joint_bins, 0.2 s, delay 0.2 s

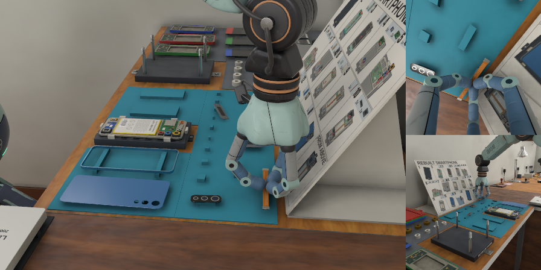R joints 19 48 61 4 60 -22, 587 -209 13, 1 0 -100, 100 2 1, 3, tips 0 -12 132, 7 4 132, -7 4 132. Torso joints 155. Base. Camera 559 -768 399, -11 87 -47, 99 12 0

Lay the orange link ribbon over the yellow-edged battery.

128 128 128 128 128 128 0 128 128 128 128 128 128 128 128 128 128 128 128 128
